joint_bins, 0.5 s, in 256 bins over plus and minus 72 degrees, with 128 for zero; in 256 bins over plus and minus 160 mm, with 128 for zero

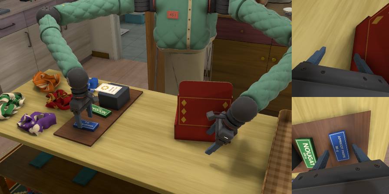R joints 91 51 -105 94 -91 75 -37, 828 -342 47, 0 0 -100, 98 -18 0, 74. L joints 82 40 -92 75 -63 72 -59, 909 201 62, -14 -50 -86, -99 0 16, 90. Torso joints 599. Base. Camera 1838 184 825, -83 -20 -52, -21 98 -4

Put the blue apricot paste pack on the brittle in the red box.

129 127 124 127 128 125 128 172 129 128 128 128 128 128 128 208 124 128 128 128
